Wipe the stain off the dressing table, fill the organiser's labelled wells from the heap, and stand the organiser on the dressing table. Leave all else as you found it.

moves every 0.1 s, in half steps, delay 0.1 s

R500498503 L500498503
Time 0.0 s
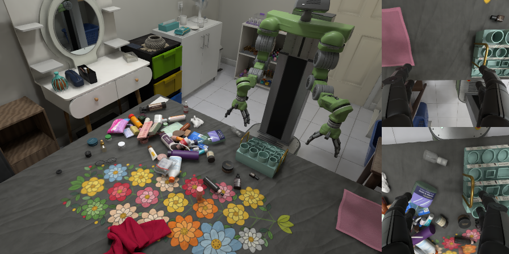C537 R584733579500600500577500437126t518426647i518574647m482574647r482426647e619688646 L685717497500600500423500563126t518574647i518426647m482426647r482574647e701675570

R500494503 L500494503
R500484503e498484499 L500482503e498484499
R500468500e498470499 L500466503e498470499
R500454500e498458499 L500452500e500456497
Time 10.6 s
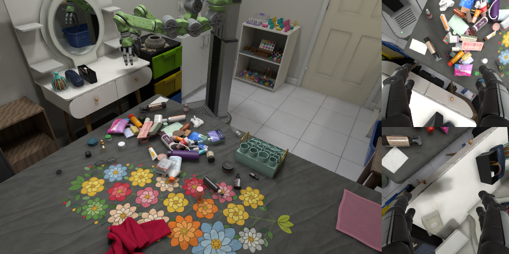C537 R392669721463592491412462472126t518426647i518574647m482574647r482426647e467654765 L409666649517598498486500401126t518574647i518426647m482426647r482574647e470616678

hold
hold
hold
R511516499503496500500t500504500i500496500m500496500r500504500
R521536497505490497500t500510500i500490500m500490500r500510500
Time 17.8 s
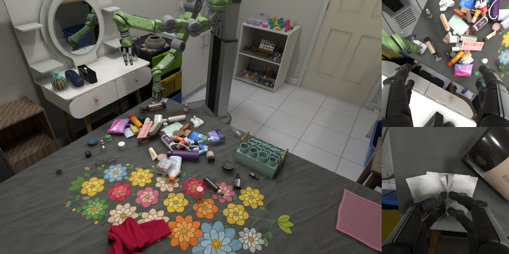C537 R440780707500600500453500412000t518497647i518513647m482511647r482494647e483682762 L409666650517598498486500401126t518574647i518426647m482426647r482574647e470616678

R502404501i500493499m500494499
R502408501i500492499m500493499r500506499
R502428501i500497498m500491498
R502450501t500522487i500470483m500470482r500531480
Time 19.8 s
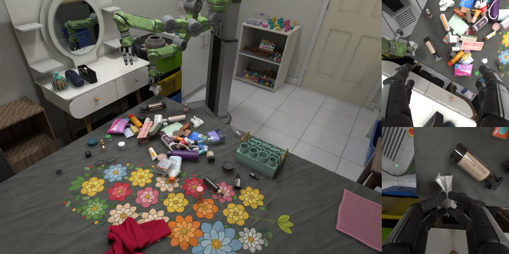C537 R433743708500600500449500414000t518497646i518511646m482510647r482495647e484681767 L409666650517598497486500401126t518574647i518426647m482426647r482574647e470616678

R431406508500518500500
R427408509500518500500
R423412511501520498500
R422416516501520498500
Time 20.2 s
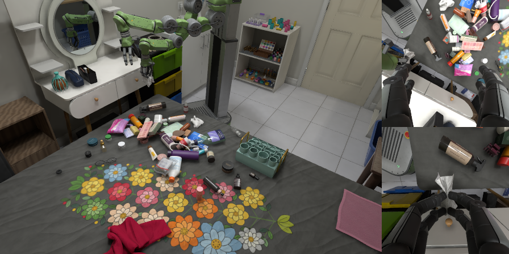C537 R419724709500600499438500421000t518497646i518511646m482510647r482495647e475672763 L409666650517598497486500401126t518574647i518426647m482426647r482574647e470617678

R421422523502520501500
R420430527500520503500
R421440533500518500500
R420448540500518500500
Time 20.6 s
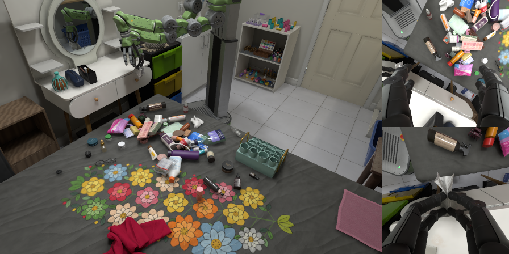C537 R402708714500600500427500431000t518497646i518511646m482510647r482495647e462661760 L409666650517598497486500401126t518574647i518426647m482426647r482574647e470617678

R417458553499518502500
R413470563499518502500
R416486576499516502500
R424502582499512502500
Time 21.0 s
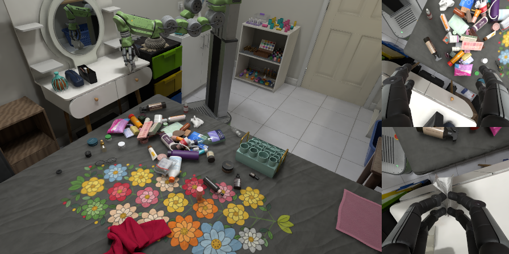C537 R384700724501600500419500441000t518497646i518511646m482510647r482495647e450651763 L409666650517598497486500401126t518574647i518426647m482426647r482574647e470617678

R436516582500508503500
R450528573502506501500
R471546551
R486562530499502502500
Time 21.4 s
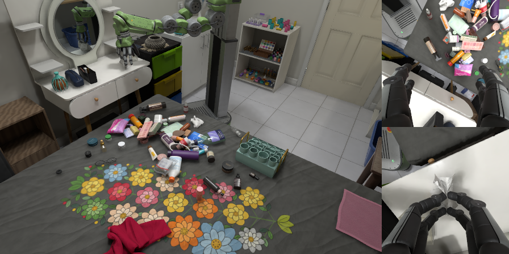C537 R370703740501600500415500447000t518497646i518511646m482510647r482495647e442647770 L409666650517598497486500401126t518574647i518426647m482426647r482574647e470617678

R497570513
R500564503
R504550498
R507536501
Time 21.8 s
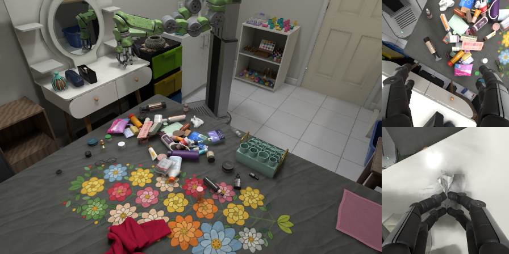C537 R368718744501600499415500448000t518497646i518511646m482510647r482495647e440650771 L409666650517598497486500401126t518574647i518426647m482426647r482574647e470617678

R518518510
R535512521
R550510534
R562510541m500442436
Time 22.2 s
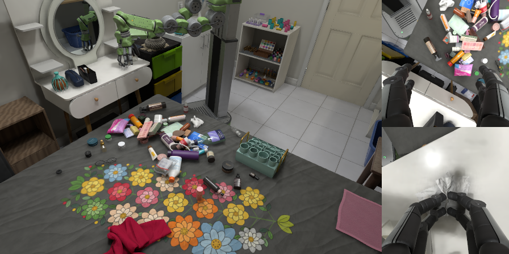C537 R370720745499600499415499448000t518497646i518511646m482510646r482495647e443655773 L409666650517598497486500401126t518574647i518426647m482426647r482574647e470617678

R568510544
R562510541
R535510524
R500510503
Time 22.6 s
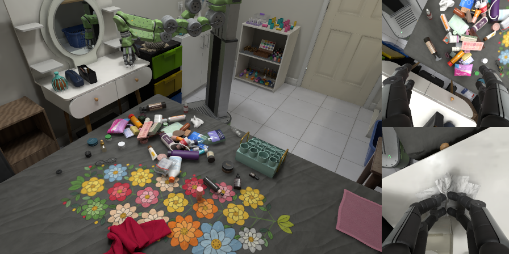C537 R382720754498600499415498447000t518497646i518511646m482511646r482495646e456669779 L409666650517598497486500401126t518574647i518426647m482426647r482574647e470616678

R470510483
R455508473
R467508480m500442437r500557433
hold
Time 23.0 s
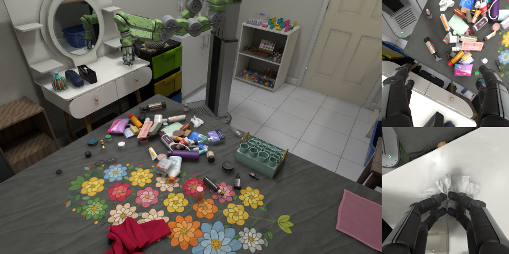C537 R376720750499600499415499448000t518497646i518511646m482510646r482495646e448661776 L409666650517598497486500401126t518574647i518426647m482426647r482574647e470617678

hold
hold
R479508488
R460508477
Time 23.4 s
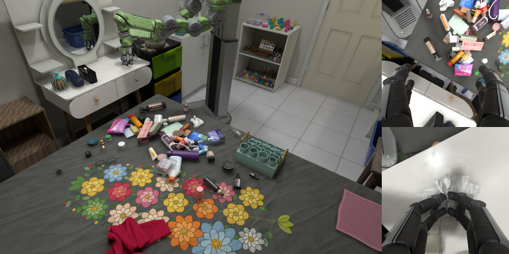C537 R375720750499600499415499448000t518497646i518511646m482510646r482495646e448662776 L409666650517598497486500401126t518574647i518426647m482426647r482574647e470617678

R484508492
R526508516
R554508535
R566508542
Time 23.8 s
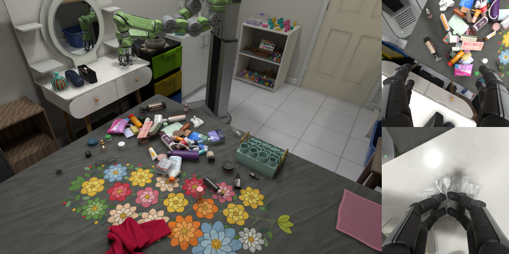C537 R371720748499600499415499448000t518497646i518511646m482510646r482495646e445658775 L409666649518598498486500401126t518574647i518426647m482426647r482574647e470617678

R565508544
R551508535
R509508508
R469508482
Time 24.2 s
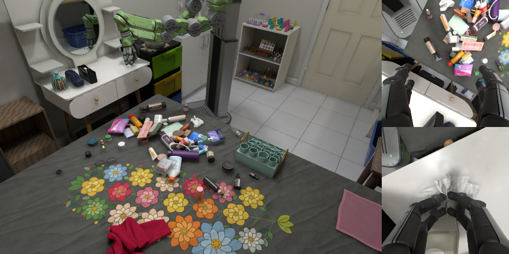C537 R383720755498600499415498447000t518497646i518511646m482510646r482495646e456669780 L410666650517598497486500401126t518574647i518426647m482426647r482574647e470616678

R446508468
R443508465
R455508473
R475508487
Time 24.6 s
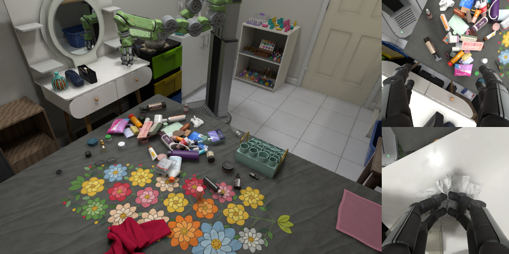C537 R373720750500600499415499448000t517497646i518511646m482510646r482495646e447660776 L409666650517598497486500401126t518574647i518426647m482426647r482574647e470617678

R512508510
R544508532
R564508543
R565508541
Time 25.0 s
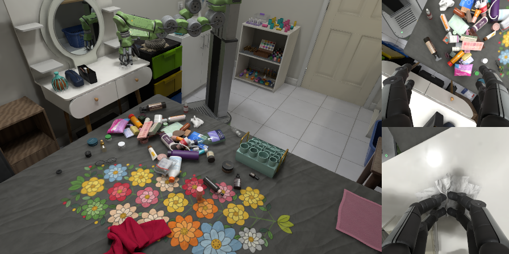C537 R373720751499600499415499448000t517497646i518511646m482510646r482495646e447661776 L409666650517598498486500401126t518574647i518426647m482426647r482574647e470617678

R544508529
R515508513
R482508490
R455508476
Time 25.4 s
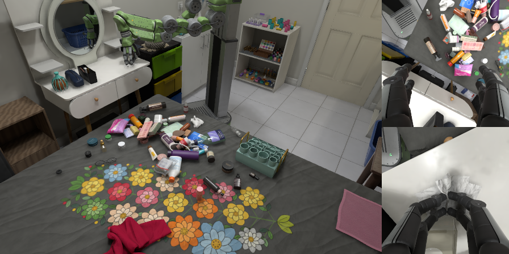C537 R381720756499600499415498447000t517497646i518511646m482510646r482495646e455668780 L410666650517598497486500401126t518574647i518426647m482426647r482574647e470616678

R442508467
R443504465
R458482473
R471454481
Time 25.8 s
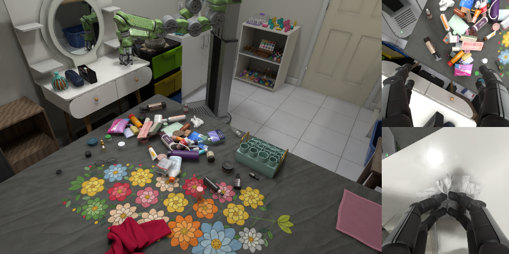C537 R370720750500600500415500448000t517497646i518511646m482510646r482495646e443656775 L409666650517598497486500401126t518574647i518426647m482426647r482574647e470617678

R482424487
R492406488
R489402475
R477408462
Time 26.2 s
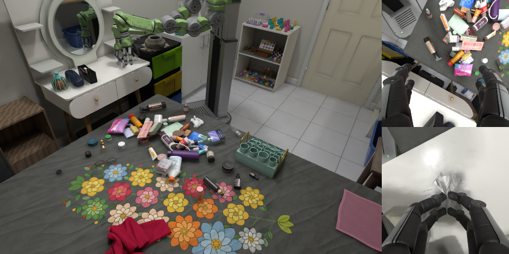C537 R364708747500600499415500448000t517497646i518511646m482510646r482495646e438646773 L409666650517598497486500401126t518574647i518426647m482426647r482574647e470617678

R475430464
R486452473
R499472486e485418487
R504482498
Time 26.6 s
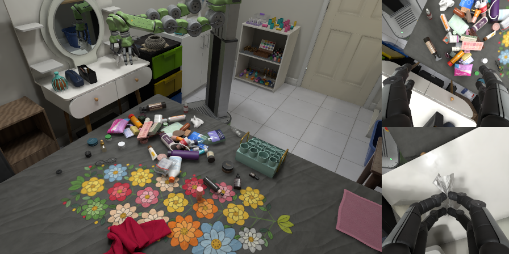C537 R359692739500600499415500448000t517497646i518511646m482510646r482495646e431621767 L409666650517598497486500401126t518574647i518426647m482426647r482574647e470617678

hold
hold
R507498504
hold
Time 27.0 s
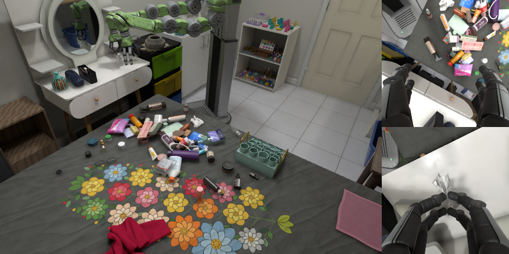C537 R359691739500600499415500448000t517497646i518511646m482510646r482495646e431619767 L409666650517598497486500401126t518574647i518426647m482426647r482574647e470617678

hold
hold
hold
hold
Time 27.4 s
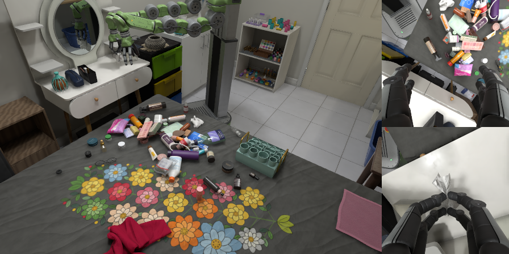C537 R359691739500600499415500448000t517497646i518511646m482510646r482495646e431619767 L409666650517598497486500401126t518574647i518426647m482426647r482574647e470617678

hold
hold
hold
hold
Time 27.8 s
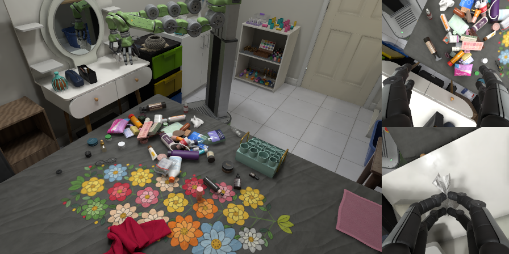C537 R359691739500600499415500448000t517497646i518511646m482510646r482495646e431619767 L409666650517598497486500401126t518574647i518426647m482426647r482574647e470617678

hold
R520496498502498501500e510572498
R532492493502496501500e524610499
R556500486500492500500e535616495
R576500477500488500500e545600493
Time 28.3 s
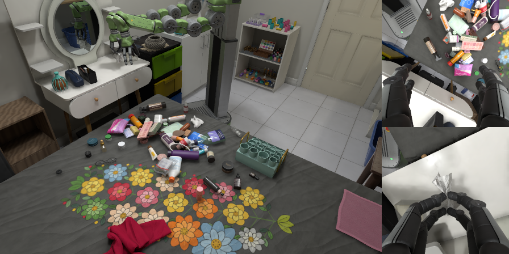C537 R361691738500600500416500446000t517497646i518511646m482510646r482495646e434632767 L409666650517598497486500401126t518574647i518426647m482426647r482574647e470617678

R598512470501484498500
R605520465501482498500
R609532463501480498500
R606538463501480498500
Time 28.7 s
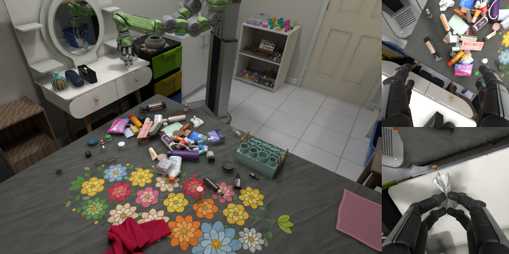C537 R381694731499600499423499437000t517497646i518511646m482510646r482495646e449656765 L409666650517598497486500401126t518574647i518426647m482426647r482574647e470617678

R600542464501482498500
R592544467500484497500
R588548469500484497500
R587552471501484498500
